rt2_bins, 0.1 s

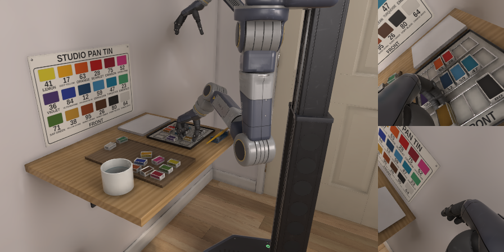R 364 -383 409, 0 0 -100, 100 0 0, 96, tips 15 -12 123, 21 106 124, 4 106 125, -13 107 122, -28 104 102. L 310 -72 23, 3 -2 -100, -93 36 -3, 34, tips 15 -21 124, 23 -70 125, 7 -71 124, -10 -42 56, -22 -41 51. Base. Camera 117 965 495, 17 -91 -37, -98 -18 0

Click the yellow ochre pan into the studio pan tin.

0 128 128 128 128 128 128 0 128 128 128 128 128 128 128 128 128 128 128 128 128 128 128 128 128 128 128 128 128 204 128 128 128 128 128 128 128 128 128 128 128 128 128 128 128 128 128 128
